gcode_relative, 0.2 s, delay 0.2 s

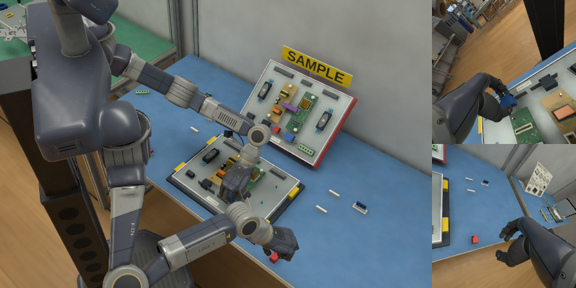R 417 -404 953, 0 0 -100, 98 -21 0, 28, tips 15 25 124, 24 68 125, 6 69 125, -10 41 66, -21 39 59. L 388 -130 880, -2 1 -100, 86 52 -1, 22, tips 15 -27 124, 24 -64 126, 6 -65 125, -10 -43 56, -22 -42 51. Base. Camera 61 -861 1978, 24 64 -73, 94 -34 1

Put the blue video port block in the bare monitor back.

T1 G91 G1 X0.0 Y0.0 Z0.0 A0.0 B0.0 C0.0 S28.5
T2 G91 G1 X0.5 Y-0.2 Z-5.0 A0.0 B0.0 C0.0 S7.6
